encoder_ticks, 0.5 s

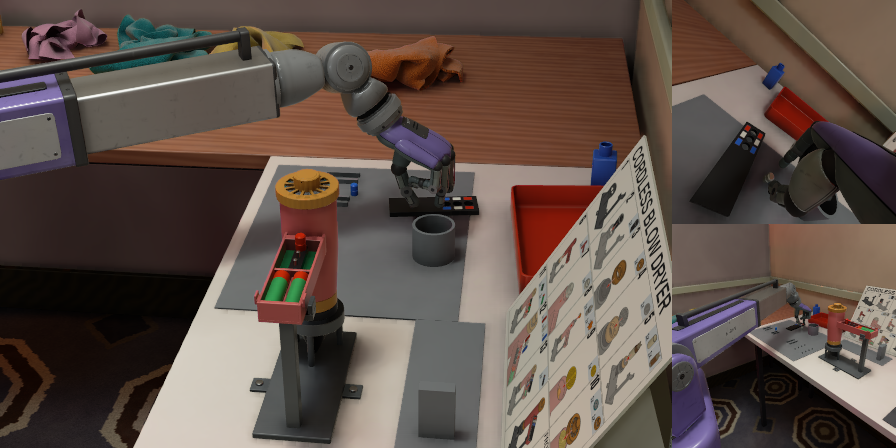R joints -39 91 231 -20 -59 35, 709 486 47, 1 0 -100, 98 17 1, 6, tips 15 30 122, 15 66 123, 6 36 87, -8 31 78, -18 32 71. Torso joints 498. Base. Camera 1076 -865 795, -31 82 -49, 94 33 -4
1602,3084,231,1819,1378,2443,6,15,30,122,15,66,123,6,36,87,-8,31,78,-18,32,71,498,0,0,2048

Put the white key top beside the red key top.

1601,3057,230,1812,1403,2455,6,16,31,122,15,66,123,6,36,87,-8,31,78,-18,32,71,498,0,0,2048
